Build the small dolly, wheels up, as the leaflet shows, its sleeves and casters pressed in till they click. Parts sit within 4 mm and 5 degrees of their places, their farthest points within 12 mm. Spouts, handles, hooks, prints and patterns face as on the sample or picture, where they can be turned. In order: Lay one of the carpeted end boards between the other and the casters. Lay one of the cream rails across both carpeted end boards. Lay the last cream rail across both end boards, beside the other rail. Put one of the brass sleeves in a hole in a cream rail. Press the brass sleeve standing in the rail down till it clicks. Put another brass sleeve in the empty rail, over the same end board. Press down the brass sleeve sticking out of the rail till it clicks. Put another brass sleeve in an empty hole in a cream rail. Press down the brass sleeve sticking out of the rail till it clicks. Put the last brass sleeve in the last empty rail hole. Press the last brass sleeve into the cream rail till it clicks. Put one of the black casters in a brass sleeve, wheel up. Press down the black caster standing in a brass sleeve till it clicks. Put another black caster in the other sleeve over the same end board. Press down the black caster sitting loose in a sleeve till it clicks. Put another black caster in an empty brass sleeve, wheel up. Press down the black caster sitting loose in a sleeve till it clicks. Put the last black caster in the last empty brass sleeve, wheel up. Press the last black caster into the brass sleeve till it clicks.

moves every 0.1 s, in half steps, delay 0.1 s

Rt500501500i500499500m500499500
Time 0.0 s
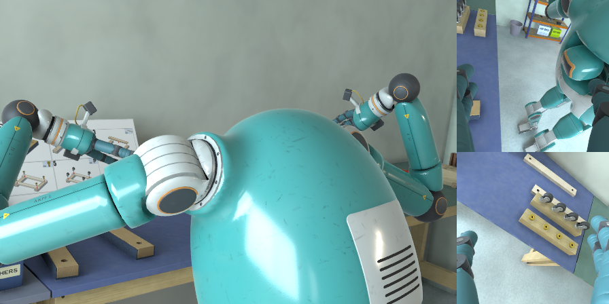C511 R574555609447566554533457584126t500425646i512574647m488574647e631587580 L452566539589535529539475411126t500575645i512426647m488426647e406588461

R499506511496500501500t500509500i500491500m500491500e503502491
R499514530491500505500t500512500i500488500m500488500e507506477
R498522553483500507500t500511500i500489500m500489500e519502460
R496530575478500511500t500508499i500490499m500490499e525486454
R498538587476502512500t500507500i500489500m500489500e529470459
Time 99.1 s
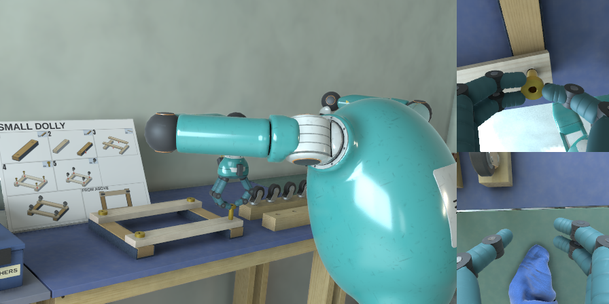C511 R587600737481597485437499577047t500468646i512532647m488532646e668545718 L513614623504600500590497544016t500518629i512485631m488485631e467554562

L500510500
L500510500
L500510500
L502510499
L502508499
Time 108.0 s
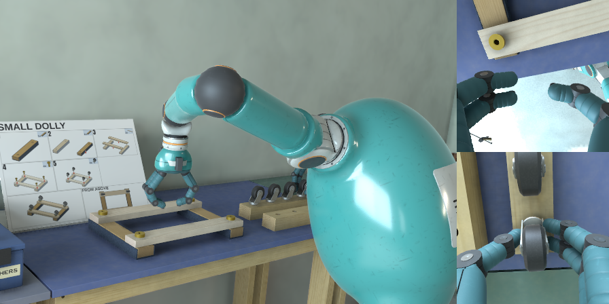C511 R577616706480597485439500579021t500482645i512519646m488519646e662554721 L473601573499600503591500541031t500525630i512477631m488476631e496522503

R497436499
R492430494
R482426491
R463440482e449538525
R443462472e415574535
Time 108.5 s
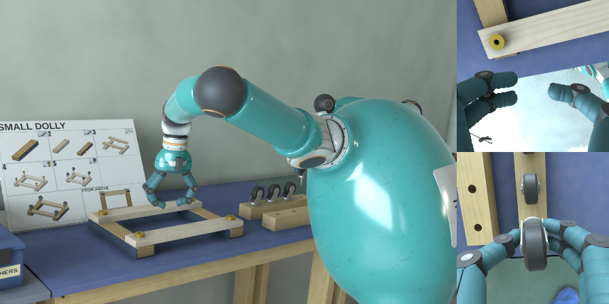C511 R574599705480597486439499579020t500482645i512519647m488519646e660546722 L473601573499600503591500541031t500525630i512477631m488476631e496522503

R426480465e396562535
R411490459500498500500e381544527
R404496455
R401498454
R401500452
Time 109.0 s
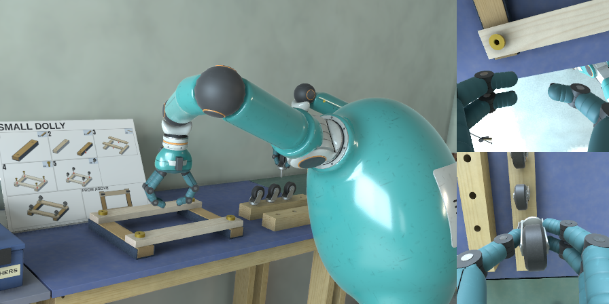C511 R554593696480597485439500579020t500482645i512519647m488519646e630561730 L473601573499600503591500541031t500525630i512477631m488476631e496522503

R403498453
R403498453501498502500
R403500453
R403500453
R403498453
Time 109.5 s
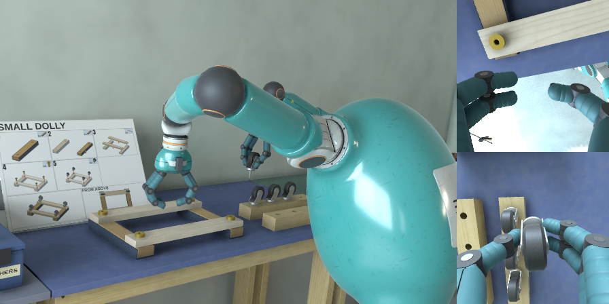C511 R526593683480597485438499579020t500482645i512519647m488519646e598565725 L473601573499600503591500541031t500525630i512477631m488476631e496522503

R403498453498498501500
R403500453
R403500453501498502500
R403502453
R414514460
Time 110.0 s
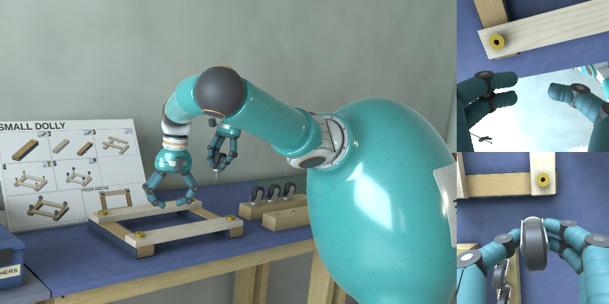C511 R499593670480597484437500578020t500482645i512519647m488519646e572562711 L473601573499600503591500541031t500525630i512477631m488476631e496522503

R434536471
R459550482
R481550492
R493536498
R500518500
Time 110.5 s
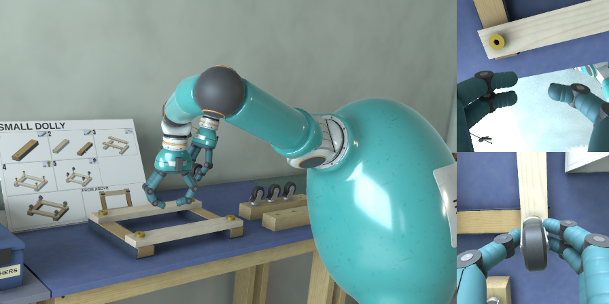C511 R484603663480597485437499578020t500482645i512519647m488519646e561564700 L473601573499600503591500541031t500525630i512477631m488476631e496522503

hold
hold
hold
R500500500
R500504500503500501500e499508498
R500506500
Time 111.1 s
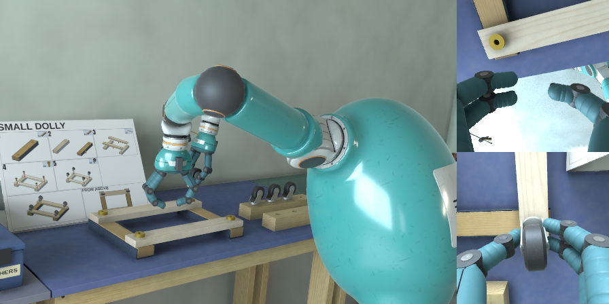C511 R484605663479597485437499578020t500482645i512519647m488519646e562565700 L473601573499600503591500541031t500525630i512477631m488476631e496522503

R502506499504502501500
R502508499
R500510500
R500510500
R500510500
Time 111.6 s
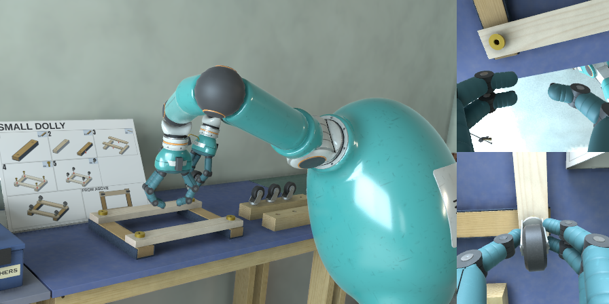C511 R484608663479597487438496578020t500482645i512519647m488519646e562567700 L473601573499600503591500541031t500525630i512477631m488476631e496522503

R500512500
R500512500
R500512500
R500510500
R500510500
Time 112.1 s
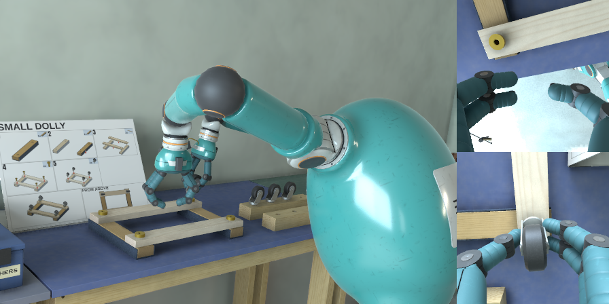C511 R484611663479597487438497578020t500482645i512519647m488519646e562568700 L473601573499600503591500541031t500525630i512477631m488476631e496522503

R500510500t500520492i500482493m500483494
R500510500
R500510500
R500512500
R500512500
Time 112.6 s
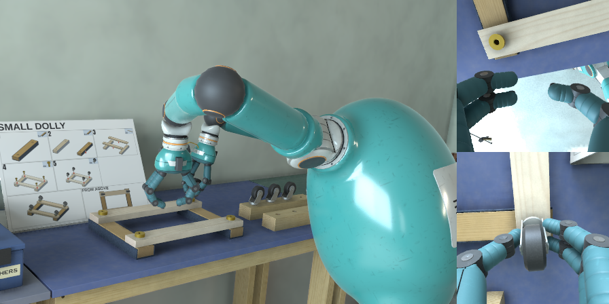C511 R484614663479597487438496578020t500482645i512519646m488519646e563570700 L473601573499600503591500541031t500525630i512477631m488476631e496522503

R502512499
R500518500
R500520500
R500500500500500500500
hold
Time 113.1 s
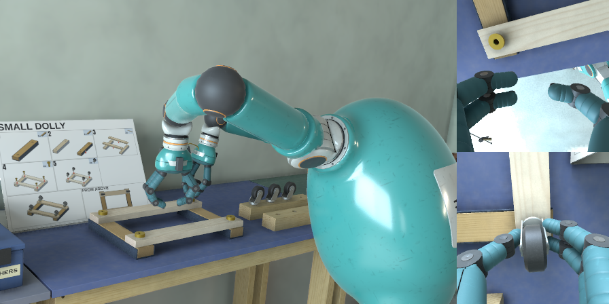C511 R484614663478597487438496578020t500482645i512519646m488519646e563570700 L474601573499600503591500541031t500525630i512477631m488476631e496522503

hold
hold
hold
hold
R500502500499500498500t500517493i500485494m500485494
Rt500507498i500494498m500494498
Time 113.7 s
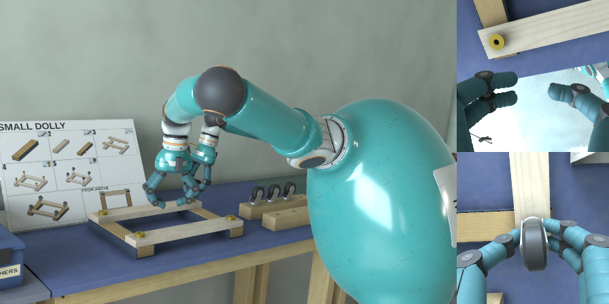C511 R484614663478597487438496578020t500482645i512519646m488519646e563570700 L473601573499600503591500541031t500525630i512477631m488476631e496522503

Rt500499500i500501500m500501500
Rt500498500i500502500m500502500
Rt500497500i500503500m500503500
Rt500496500i500503500m500504500
Rt500489500i500509500m500510500
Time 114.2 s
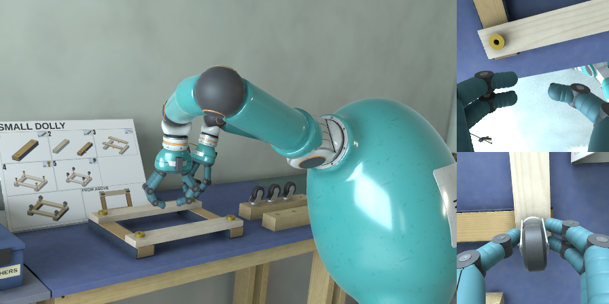C511 R484614663479597487438497578026t500479645i512522647m488522646e563570700 L473601573499600503591500541031t500525630i512477631m488476631e496522503

Rm500508500
Rt500493500
hold
hold
R500494500503500497500
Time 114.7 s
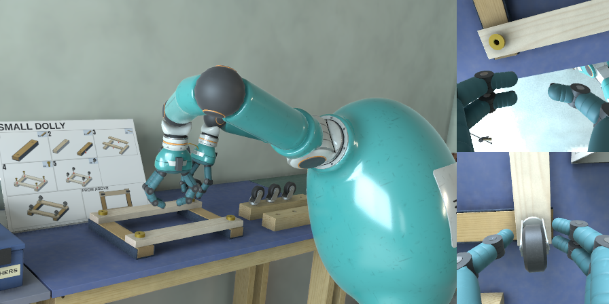C511 R484614663479597487438497578044t500469645i512530647m488530646e563570700 L473601573499600503591500541031t500525630i512477631m488476631e496522503

R499486498505500494500
R499482498506500492500
R499480498506500492500
R499480498506500492500
R500480500506500492500
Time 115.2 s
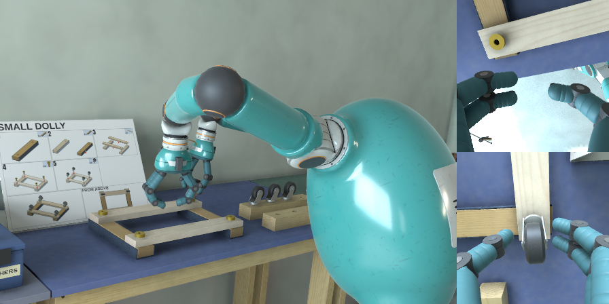C511 R484610663485598491438497578045t500469645i512530647m488531646e560566697 L473601573499600503591500541031t500525630i512477631m488476631e496522503

R498482501506498492500
R497482499506498492500
R499480498506500492500
R500480500505500490500
R497480499505500490500
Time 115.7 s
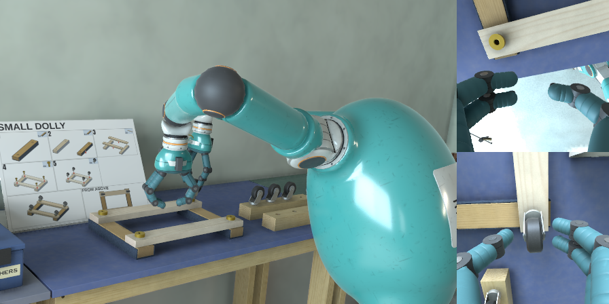C511 R484605663493600497437498578045t500469645i512530647m488531646e556560693 L473601573499600503591500541031t500525630i512477631m488476631e496522503

R497482499506500492500
R500482500505500494500
R501484497505500494500
R508490493503500495500
R520496483501500497500
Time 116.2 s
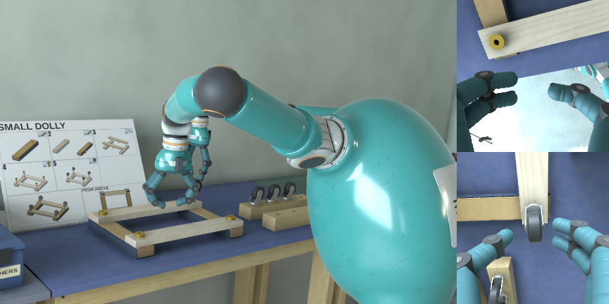C511 R484600663500600501437499578045t500469645i512530647m488531646e552555688 L473601573499600503591500541031t500525630i512477631m488476631e496522503

R527498481e510494518
R526500481e510492518
R517508488
R507516496
R500518500
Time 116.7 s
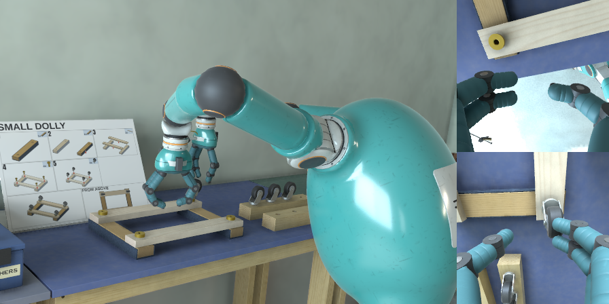C511 R489601659500600501437499578045t500469645i512530647m488531646e554554691 L473601573499600503591500541031t500525630i512477631m488476631e496522503

R499520498
R501528497
R502534499i500502501m500501501
R500534500
R501532497i500503502m500502503
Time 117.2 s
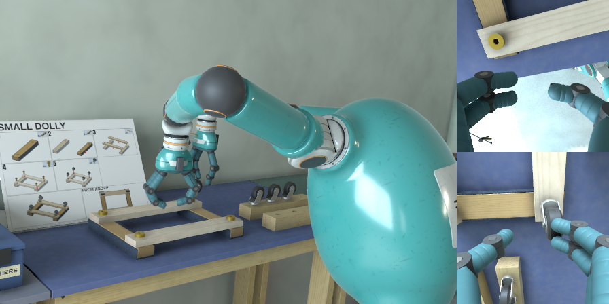C511 R489602659498600503437497578043t500469645i512529645m488529645e554555692 L474601573499600503591500541031t500525630i512477631m488476631e496522503

Rm500503503
Ri500504503m500503504
Ri500504503m500503504
Lt500504504i500496503m500496504
Ri500505503m500504504 Lt500516513i500482513m500483513
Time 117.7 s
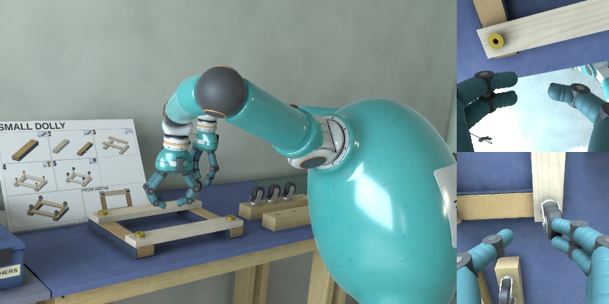C511 R489602659497600504437496578044t500469645i512529646m488530645e554555692 L474601573499600503591500541031t500525630i512476631m488476631e496522503

Lt500536517i500464517m500464517
Lt500544511i500460512m500461512
Lt500534504i500467503m500467504
Ri500506502m500504503 Lt500519499i500482499
Li500491499m500491499
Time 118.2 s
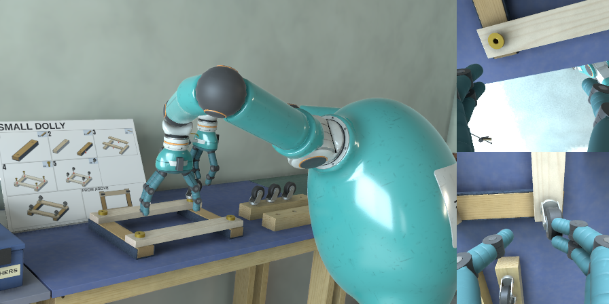C511 R489602659497600504437495578044t500469645i512529646m488530646e554555692 L474601573499600503591500541122t500571646i512432648m488431648e496522503

Rm500505503
R500532500t500499500i500507502m500506503 Lt500498500i500502500m500502500
R500518500i500508502 Lt500489500i500512500m500511500
R500498500m500507503 Lt500489500m500512500
R509480514494508495500t500499500i500508502e509478514 Lt500490499i500510499m500510499
R520464529493520498500i500503500e521466533 Lt500493499i500510499m500510499
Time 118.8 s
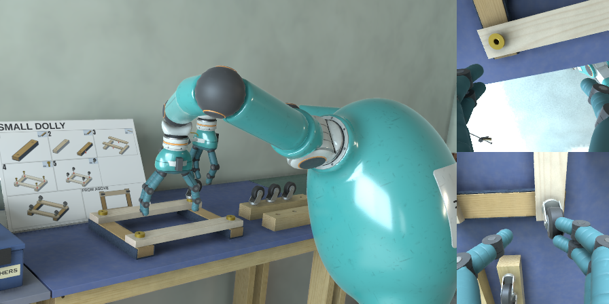C511 R490601659499600502438498578049t500468645i512535648m488534649e554555692 L473601573499600503591500541110t500565646i512437647m488437647e496522503

R534466542494528500500i500497499m500498499 Lt500494500i500511500m500511500
R543486549494534500500i500495498m500496498 Lt500494500i500512500m500512500
R543498556494536500500 Lt500494500i500512500m500512500
R542502554494536500500i500497499 Lt500493500i500512500m500512500
R542502545496536499500m500499499 Lt500492500i500512500m500512500
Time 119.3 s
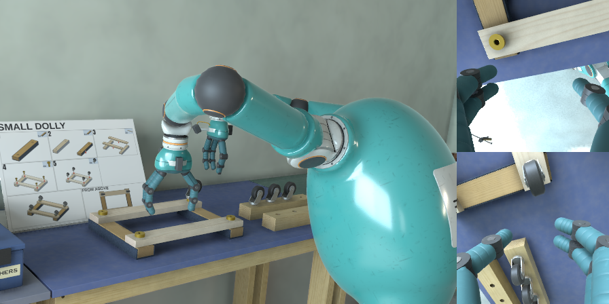C511 R500596671498600497463502593048t500467645i512533647m488532647e564551705 L473601573499600503591500541085t500555646i512453647m488453647e496522503

R539504538498538501500 Lt500492500i500512500m500512500
R535504531498538501500 Lt500491500i500510500m500510500
R531504526497536499500 Lt500491500i500505500m500505500
R530502522497536499500 Lt500491500i500504500m500504500
R531504519497538499500 Lt500489500i500502500
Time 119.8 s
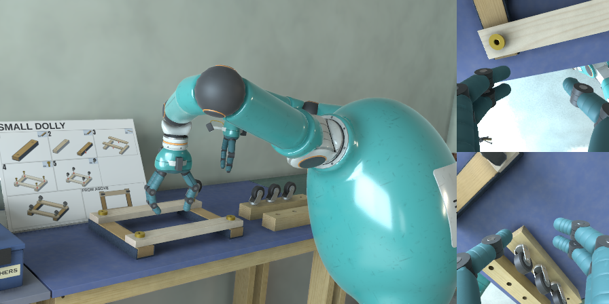C511 R510596680496600495498505600047t500467645i512532647m488531646e575554715 L473601573499600503591500541059t500543646i512467647m488466647e496522503

R531504518497538499500 Lt500495499i500506499m500506499
R530504516499536498500 Li500501500m500501500
R530502514499536498500 Lt500496500i500502500m500502500
R527504512499538498500 Lt500486497i500508498m500508498
R527504512499538498500 Lt500499500i500499500m500499500
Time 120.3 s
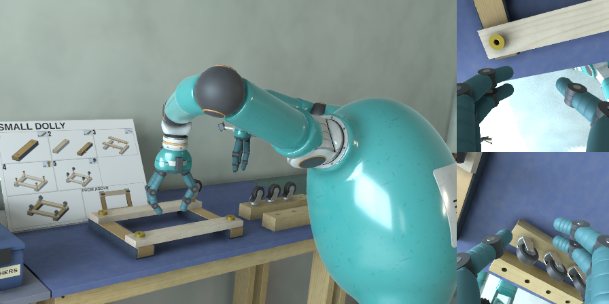C511 R518597685495600495533506594047t500467645i512532647m488531646e584555720 L473601573499600503591500541047t500534645i512470646m488470646e496522503

R527502512499536498500 Lt500501500
R528504510499536498500
R528504508499536498500
R526502509499538498500
R526504509499538498500 Li500499500m500499500
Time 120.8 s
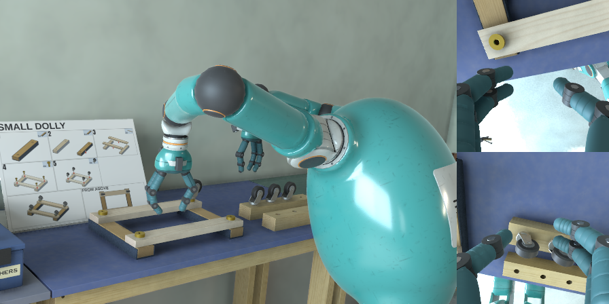C511 R526598687495600497564506577047t500467645i512532647m488531646e591555724 L473601573499600503591500541046t500533645i512469646m488469646e496522503

R528504508499536498500
R526502509499536498500
R525502507499538498500
R527504506501538497500
R527504506501536497500
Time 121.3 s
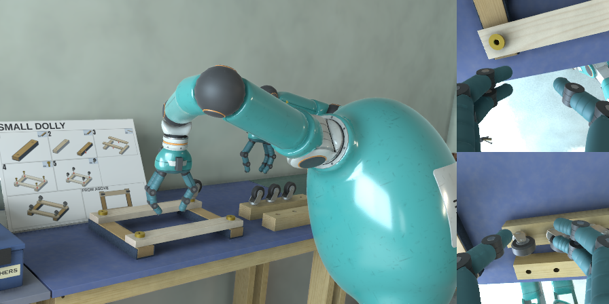C511 R533598689495600498587506549047t500467645i512532647m488531646e598555726 L473601573499600503591500541047t500533645i512469646m488469646e496522503

R525504505499536498500
R525504505499538498500
R525502507499538498500
R525502505499536498500
R525504505499536498500
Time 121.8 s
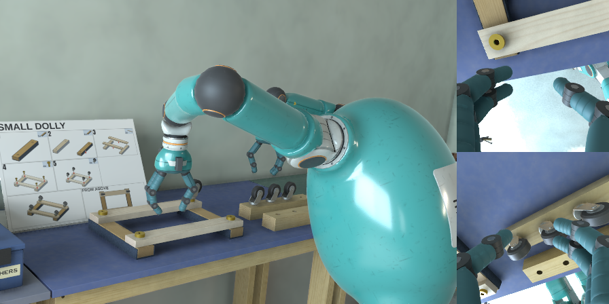C511 R540599691496600500599504516047t500467645i512532647m488531646e604555728 L473601573499600503591500541047t500533645i512469646m488469646e496522503

R525504505499536498500
R525502505499538498500
R525502507499538498500
R525504507499536498500
R527504506501536496500
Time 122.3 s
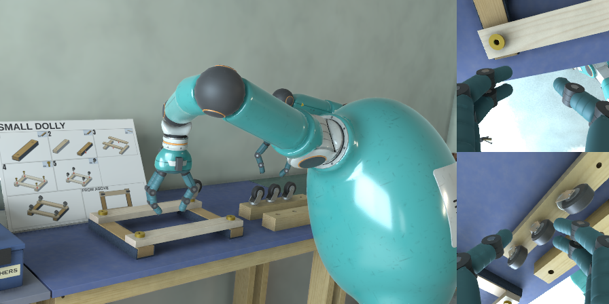C511 R547600692497600501598503480047t500467645i512532647m488531646e611554730 L473601573499600503591500541047t500533645i512469646m488469646e496522503

R527506504501538496500
R525506505499538498500
R525506505499536498500
R525506507499536498500
R525508505499536498500
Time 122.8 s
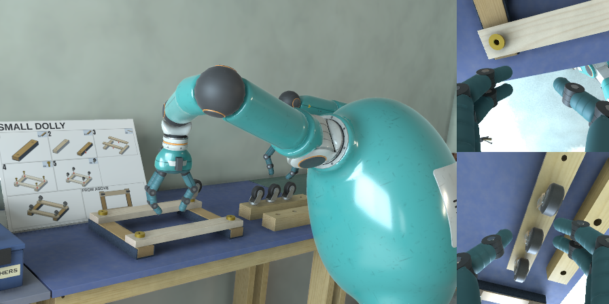C511 R555601694499600501585501447047t500467645i512532647m488531646e617554730 L473601573499600503591500541047t500533645i512469646m488469646e496522503

R525512505499538498500
R525516505499536498500
R521536506499530498500
R516558503500522500500
R509562501500512500500
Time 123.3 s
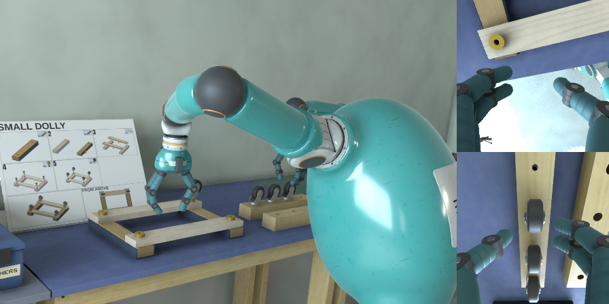C511 R561608695501600501564500423047t500467645i512532647m488531646e624554731 L473601573499600503591500541047t500533645i512469646m488469646e496522503

R504550501502504499500
R501530502
R500512500500500500500
hold
hold
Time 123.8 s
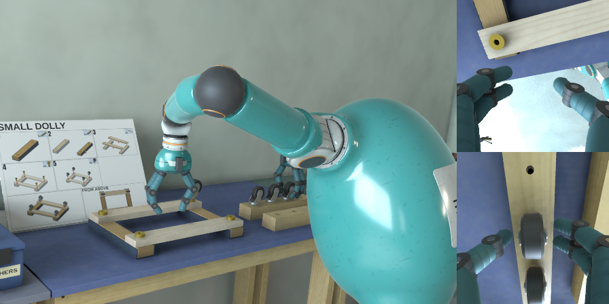C511 R562617695501600501561500421047t500467645i512532647m488531646e626560730 L473601573499600503591500541047t500533645i512469646m488469646e496522503

Rt500502500i500497500m500498500
R498502501498498501500t500505500i500495500m500495500
Ri500495500
Rt500505500i500495500m500495500
Rt500505500i500495500m500495500
Rt500505500i500495500m500495500
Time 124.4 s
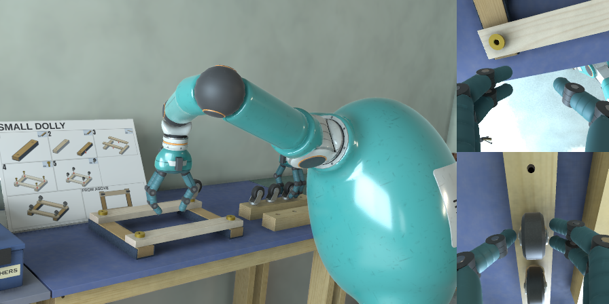C511 R562618695501600500562500422036t500473645i512526647m488526646e626560730 L473601573499600503591500541047t500533645i512469646m488469646e496522503

Rt500505500i500495500m500495500
Rt500505500i500495500m500495500
Rt500505500i500495500m500495500
Rt500505500i500495500m500495500
Rt500501500i500499500m500499500
Rt500509497i500493498m500494498
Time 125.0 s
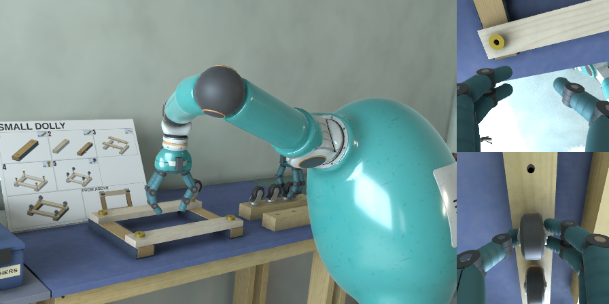C511 R562617695501600500562500422023t500479646i512520647m488520647e626560730 L473601573499600503591500541047t500533645i512469646m488469646e496522503

Rt500517493i500487495m500487495
R500498500t500522489i500483493m500483493
R500480500t500521490
R500460500t500522490i500482493m500482493
R499444498t500521491
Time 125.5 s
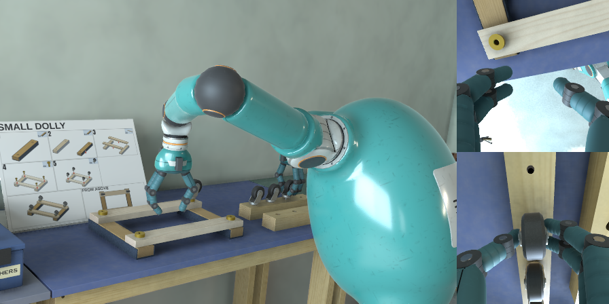C511 R562615695501600500562500422020t500481645i512519646m488519646e626559730 L473601573499600503591500541047t500533645i512469646m488469646e496522503

R499436498e494464502
R494430494e486462502
R488430483
R475442462
R458456442
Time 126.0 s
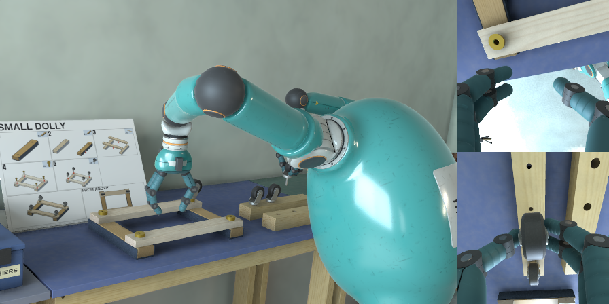C511 R560597692501600500562500421020t500481645i512519646m488519646e623550731 L473601573499600503591500541047t500533645i512469646m488469646e496522503

R447478427500498500500e399490486
R442494418e395484479
R441500414e389494468
R443500413e396486462
R441498414e401474454
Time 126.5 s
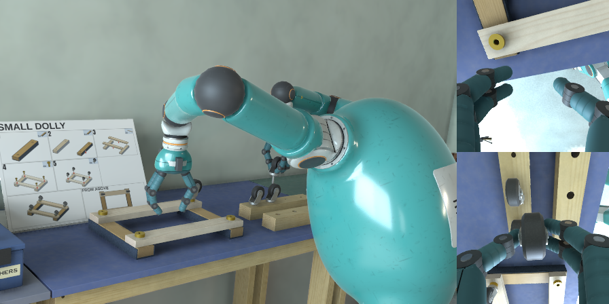C511 R545593671501600500562500422020t500481645i512519646m488519646e596548726 L473601573499600503591500541047t500533645i512469646m488469646e496522503

R441500414e406482448
R442502416
R441500414
R443498413500498500500
R444500415
